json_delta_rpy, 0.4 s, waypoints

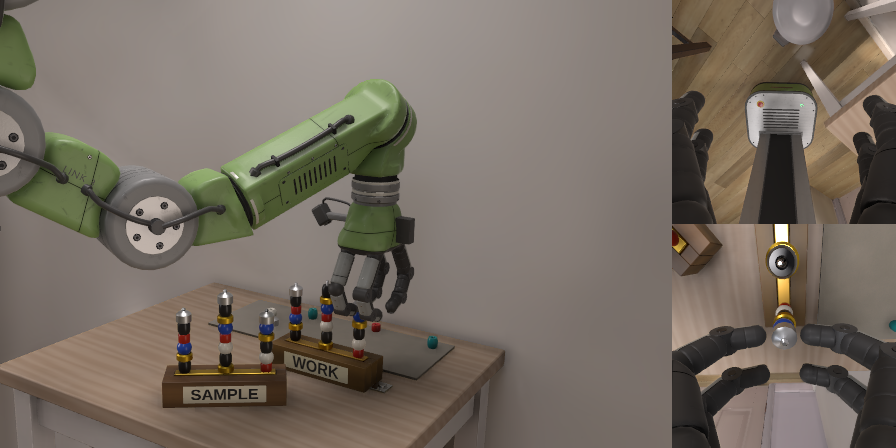R 228 -594 917, -1 0 -100, 74 -67 0, 25, tips 18 -20 131, 18 20 131, -18 20 131, -18 -20 130. L 459 -10 987, 0 0 -100, 0 -100 0, 126, tips 18 74 147, 18 -74 147, -18 -74 147, -18 74 147. Base. Camera -658 -377 1253, 96 -18 -23, -18 -98 3

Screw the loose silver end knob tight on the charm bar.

{"right": {"position": {"x": 15.4, "y": -4.5, "z": 0.9}, "rotation": {"roll": 0.3, "pitch": -0.1, "yaw": 50.5}, "grip": 0.12, "thumb": {"thumb_x": 0.0, "thumb_y": 5.2, "thumb_z": 0.0}, "index": {"index_x": 0.0, "index_y": -5.0, "index_z": 0.0}, "middle": {"middle_x": 0.0, "middle_y": -5.0, "middle_z": 0.0}, "ring": {"ring_x": 0.0, "ring_y": 5.0, "ring_z": 0.0}}, "left": {"position": {"x": 0.1, "y": 0.0, "z": -0.1}}, "base": {"forward": 0.1, "left": 0.0, "turn_left": 0.0}}
